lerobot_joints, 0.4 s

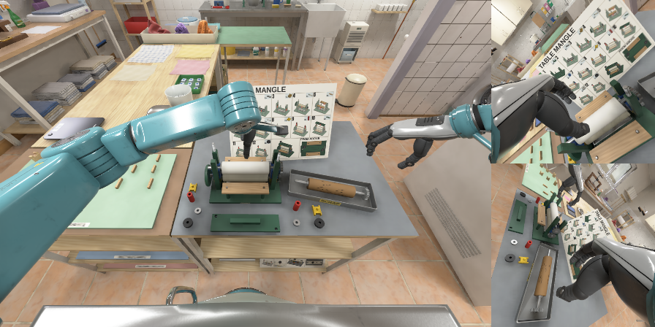R joints 102 85 -99 108 109 -55 -35, 428 -366 247, 4 -2 -100, 63 78 1, 59, tips 15 10 125, 21 83 125, 4 84 126. L joints 75 12 -74 98 36 -96 74, 502 -3 218, 0 1 -100, -100 0 0, 58, tips 15 -10 124, 21 -84 125, 4 -83 125. Torso joints 403. Base. Head 0 50. Camera 116 0 595, 64 0 -77, 0 -100 0
{"right_j1.pos": 101.8, "right_j2.pos": 84.5, "right_j3.pos": -99.3, "right_j4.pos": 108.1, "right_j5.pos": 108.5, "right_j6.pos": -54.8, "right_j7.pos": -34.6, "right_grip.pos": 61, "right_thumb_x.pos": 15.3, "right_thumb_y.pos": 9.9, "right_thumb_z.pos": 124.5, "right_index_x.pos": 21.1, "right_index_y.pos": 83.4, "right_index_z.pos": 125.3, "right_middle_x.pos": 3.8, "right_middle_y.pos": 83.6, "right_middle_z.pos": 125.6, "left_j1.pos": 74.7, "left_j2.pos": 11.9, "left_j3.pos": -73.7, "left_j4.pos": 98.0, "left_j5.pos": 36.1, "left_j6.pos": -96.4, "left_j7.pos": 74.4, "left_grip.pos": 60, "left_thumb_x.pos": 15.2, "left_thumb_y.pos": -10.5, "left_thumb_z.pos": 124.3, "left_index_x.pos": 20.7, "left_index_y.pos": -83.6, "left_index_z.pos": 125.3, "left_middle_x.pos": 4.3, "left_middle_y.pos": -83.4, "left_middle_z.pos": 125.5, "t1.pos": 403.0, "forward.pos": 0.0, "left.pos": 0.0, "turn_left.pos": 0.0, "pan.pos": -0.1, "tilt.pos": 50.1}

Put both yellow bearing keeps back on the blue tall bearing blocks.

{"right_j1.pos": 100.2, "right_j2.pos": 82.7, "right_j3.pos": -98.7, "right_j4.pos": 110.9, "right_j5.pos": 111.0, "right_j6.pos": -54.8, "right_j7.pos": -43.0, "right_grip.pos": 61, "right_thumb_x.pos": 15.5, "right_thumb_y.pos": 9.9, "right_thumb_z.pos": 124.5, "right_index_x.pos": 21.2, "right_index_y.pos": 84.0, "right_index_z.pos": 125.2, "right_middle_x.pos": 3.8, "right_middle_y.pos": 84.0, "right_middle_z.pos": 125.5, "left_j1.pos": 76.3, "left_j2.pos": 17.3, "left_j3.pos": -70.9, "left_j4.pos": 102.9, "left_j5.pos": 40.7, "left_j6.pos": -93.5, "left_j7.pos": 64.7, "left_grip.pos": 61, "left_thumb_x.pos": 15.3, "left_thumb_y.pos": -9.7, "left_thumb_z.pos": 124.3, "left_index_x.pos": 20.6, "left_index_y.pos": -83.6, "left_index_z.pos": 125.4, "left_middle_x.pos": 4.3, "left_middle_y.pos": -83.8, "left_middle_z.pos": 125.5, "t1.pos": 402.9, "forward.pos": 0.0, "left.pos": 0.0, "turn_left.pos": 0.0, "pan.pos": -0.1, "tilt.pos": 50.1}
